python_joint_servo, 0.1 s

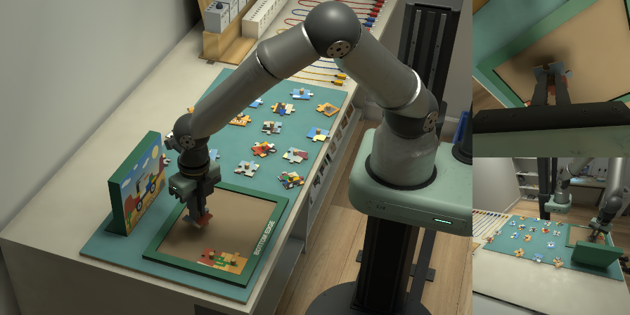R joints 30 38 -34 109 31 42 35, 308 -407 73, -1 0 -100, -89 46 1, 11. Torso joints 515. Camera 1341 67 1115, -74 -27 -62, -34 94 -1
arm.servo_j([0.527, 0.669, -0.591, 1.910, 0.538, 0.731, 0.617])
arm.gripper.move(0.011)
torso.move(0.515)

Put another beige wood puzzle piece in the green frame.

arm.servo_j([0.494, 0.693, -0.534, 1.841, 0.507, 0.740, 0.554])
arm.gripper.move(0.000)
